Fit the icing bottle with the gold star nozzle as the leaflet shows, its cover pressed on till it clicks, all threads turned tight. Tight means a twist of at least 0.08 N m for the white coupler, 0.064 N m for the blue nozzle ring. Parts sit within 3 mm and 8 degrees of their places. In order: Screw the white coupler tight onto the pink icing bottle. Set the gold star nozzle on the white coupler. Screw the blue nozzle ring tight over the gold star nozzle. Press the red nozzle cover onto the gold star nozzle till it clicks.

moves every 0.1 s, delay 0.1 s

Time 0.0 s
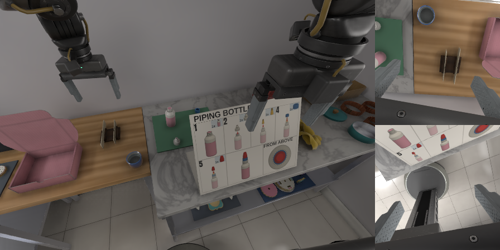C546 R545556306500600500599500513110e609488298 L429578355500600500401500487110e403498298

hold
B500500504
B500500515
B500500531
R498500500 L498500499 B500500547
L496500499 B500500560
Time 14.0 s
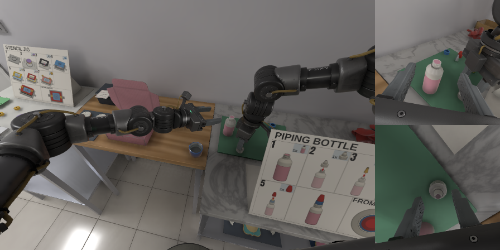C546 R558635353500600500436500423044e607539329 L528607369588526540541500409066e410575316

R500504500 L504507501
R499509499 L509516503
R499514499 L516527505500499500500
R500517499 L520532506500498500500
R500517500 L522535506500498500500
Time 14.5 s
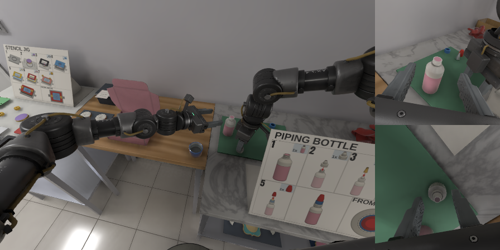C546 R558639353500600500436500423044e606542330 L532614371588526541542500409066e417581316

R500515499 L523535507500498500500
R499510500 L526532510500498500500
R499508500 L529526512500498500500
L530518514500498500500
L528511513500498500500
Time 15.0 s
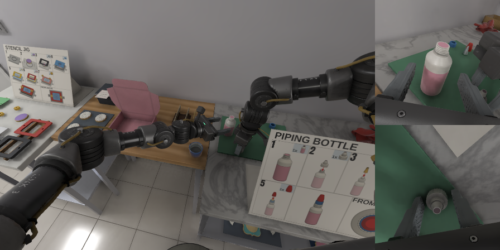C546 R558645353500600500436500423044e606545331 L544629376587525543545500410066e435591315

L522505511
L516502508
L508500505
hold
hold
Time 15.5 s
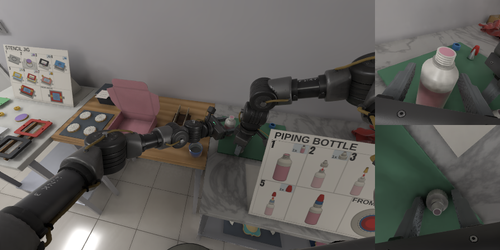C546 R558645353500600500436500423044e606545331 L552631380586525544546500411066e444592314

R500500500500500500484 L499500500500500500477
hold
hold
hold
hold
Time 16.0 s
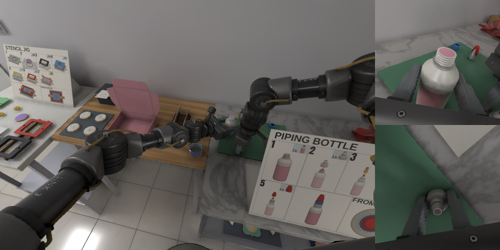C546 R558645353500600500436500423030e606545331 L552631380586525544546500411046e445592314

R500500499500500500497
hold
hold
R500500500
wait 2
R500487500
R500473501500498500500
R498457504500490500500
R497452507500478500500
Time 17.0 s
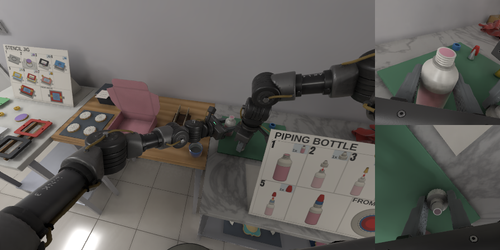C546 R558637353500600500439500420030e607540329 L552631380586525544546500411045e444592314

R495454513500462500500e492465497
R494461518500450500500e486467499
R492470522500443499500
R491475525500440500500
R490480527500440500500
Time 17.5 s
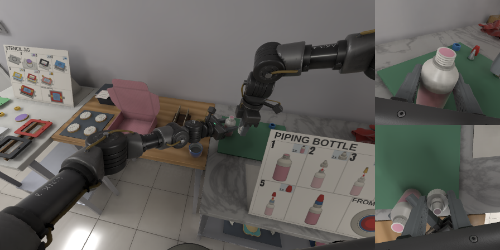C546 R555620360500600500504500400030e603528329 L552631380586525544546500411045e445592314

R490483529500441500500
R490486530500445499500
R490490529500452499500
R490499525500464500500e471491505
R492506520500476500500e468484502
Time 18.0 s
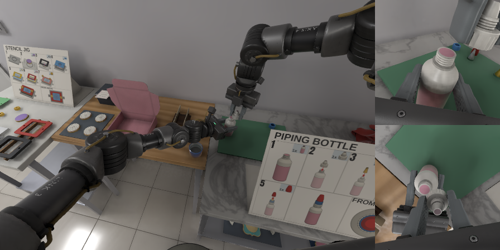C546 R550613374500600500580500440030e590521331 L552631380586525544546500411045e445592314

R497506511501488500500e477483499
R500502505501495500500
hold
hold
R500500500
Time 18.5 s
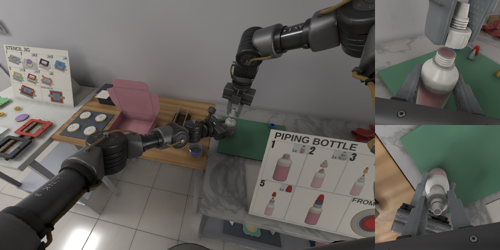C546 R549615378500600500589500453030e582516331 L552631380586526544546500411045e444592314

hold
R499501499
R500503499
R500506499
R500508500
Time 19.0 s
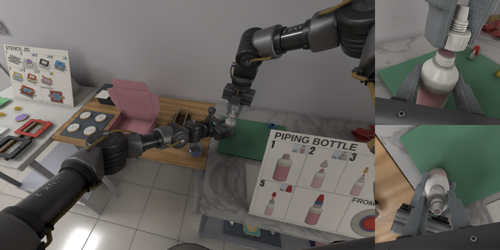C546 R549616378500600500588500453030e582517332 L552631380586525544546500411045e445592314

R500509500
R500509500
R500507500
R500506500
hold
